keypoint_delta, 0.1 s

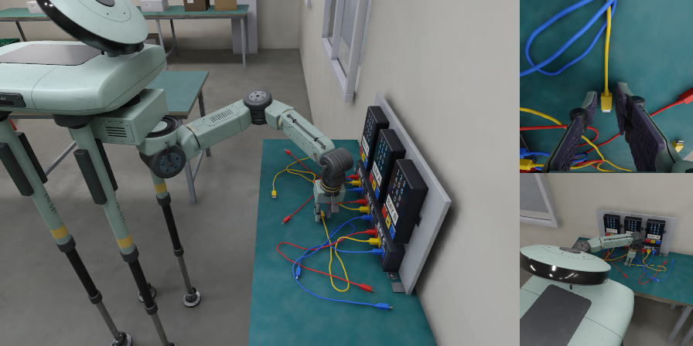R 195 751 786, -2 98 21, -100 -1 -7, 26. Base. Camera 777, -1 59 81, 100 2 0

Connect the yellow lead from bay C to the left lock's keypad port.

R500503500474500498526500501 B500500500
